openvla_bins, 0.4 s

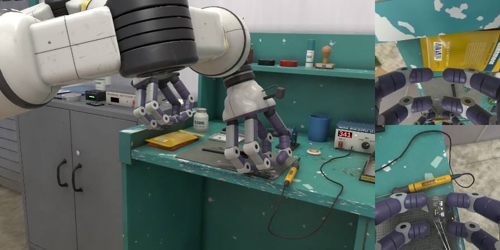R 212 117 955, 30 95 -4, -65 17 -74, 30, tips 29 -28 211, 29 28 211, -29 28 210, -29 -27 210. L -50 6 1144, 30 95 -5, 65 -17 74, 15, tips 29 21 211, 29 -20 210, -29 -21 210, -29 20 210. Camera 354, 2 -97 -24

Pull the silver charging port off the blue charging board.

132 128 126 128 128 128 38 128 128 128 128 128 128 128 128 128 128 127 128 128 128 128 128 128 128 20 128 128 128 128 128 128 128 128 128 128 128 128
